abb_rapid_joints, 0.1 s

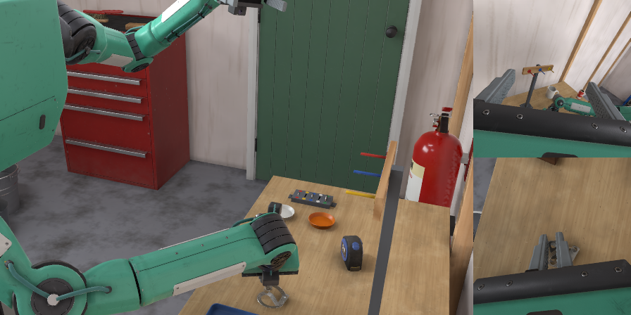R joints 45 -5 -55 59 -119 75 -68, 582 182 867, -16 51 -85, 93 37 5, 12. L joints -30 65 61 122 -51 49 -26, 459 434 1385, 72 -69 -7, -68 -72 15, 110. Torso joints 767. Camera 820 -635 1563, -32 84 -44, 93 36 1
T_ROB_R: MoveAbsJ [44.7,-5.2,-55.1,59.1,-119.2,75.0,-67.9], vmax, fine, tool0;
T_ROB_R: g_MoveTo 12.2;
T_ROB_L: MoveAbsJ [-29.6,65.4,61.0,122.4,-51.2,48.8,-25.9], vmax, fine, tool0;
T_ROB_L: g_MoveTo 110.0;
Set_torso [766.9];

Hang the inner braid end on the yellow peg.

T_ROB_R: MoveAbsJ [41.9,-1.0,-55.0,70.1,-122.7,70.2,-63.9], vmax, fine, tool0;
T_ROB_R: g_MoveTo 0.0;
